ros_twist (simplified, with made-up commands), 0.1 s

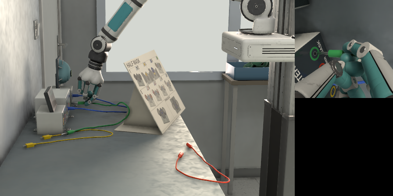R 726 -177 51, 29 -3 -96, -38 91 -14, 19, tips 0 31 91, 12 -6 148, 5 12 148, 7 -5 125, 18 3 107. Base. Camera 616 1827 515, -8 -97 -22, -100 8 1

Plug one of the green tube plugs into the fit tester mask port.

twist: {linear: {x: 0.009, y: 0.012, z: -0.004}, angular: {x: 0.00, y: 0.00, z: 0.00}}
gripper: {position: 0.019}
thumb: {thumb_x: 0.000, thumb_y: 0.000, thumb_z: 0.000}
index: {index_x: 0.000, index_y: 0.000, index_z: 0.000}
middle: {middle_x: 0.000, middle_y: 0.000, middle_z: 0.000}
ring: {ring_x: 0.000, ring_y: 0.000, ring_z: 0.000}
little: {little_x: 0.000, little_y: 0.000, little_z: 0.000}
cmd_vel: {linear: {x: 0.000, y: 0.000}, angular: {z: 0.00}}
